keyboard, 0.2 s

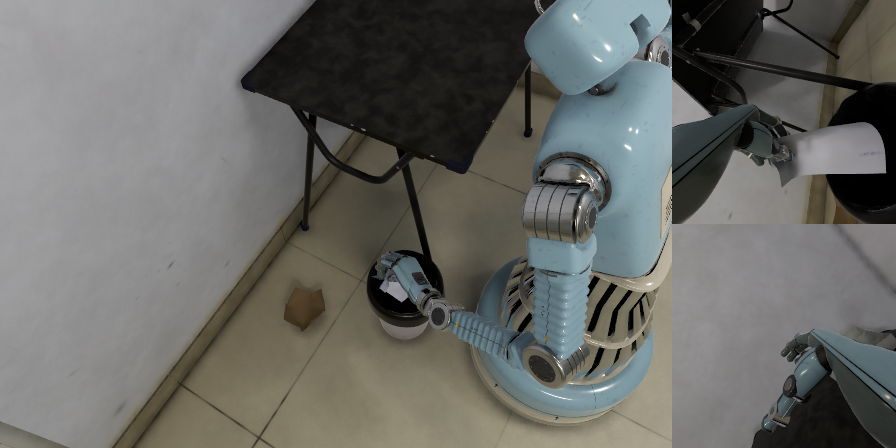R 223 738 1134, -88 11 -47, -48 -28 83, 108, tips 16 23 126, 25 155 127, 7 155 127, -11 156 122, -28 156 103. L 20 1355 675, -57 82 8, 21 24 -95, 0, tips 17 -85 124, 25 -99 128, 6 -97 128, -11 -91 122, -27 -93 106. Camera 1728, -8 84 53, 100 9 0

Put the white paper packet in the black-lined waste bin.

L> d6 f34 w13 k4 l1 thumb 0 -3 -1 index 0 2 0 middle 0 1 0
